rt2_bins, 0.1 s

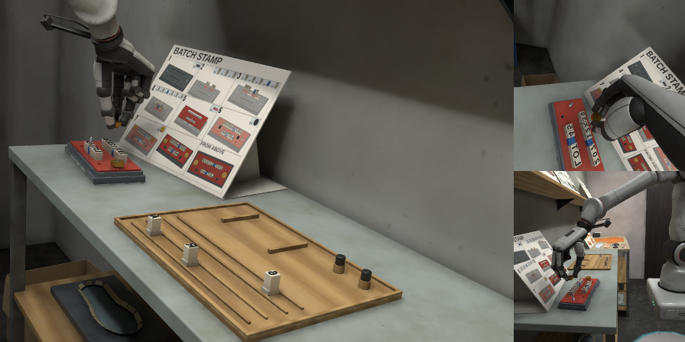R 538 196 104, 3 -1 -100, 78 63 1, 17, tips 21 47 177, 34 86 177, 8 85 177, -14 61 80, -32 60 72. Base. Camera 15 -1037 388, 58 76 -27, 81 -58 12

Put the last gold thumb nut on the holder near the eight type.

0 125 146 125 128 126 147 250 128 128 128 128 128 128 128 128 128 128 128 128 128 128 128 128 128 128
